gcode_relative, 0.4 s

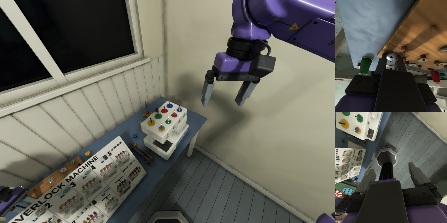R 389 -169 1267, 0 0 -100, 0 -100 0, 94. L 232 648 750, -17 -52 -84, 93 -35 4, 27. Base. Camera 133 -2 1466, 73 -2 -68, -3 -100 0

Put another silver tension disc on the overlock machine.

T2 G91 G1 X1.6 Y-0.4 Z17.1 A0.2 B0.0 C0.2 S0.0
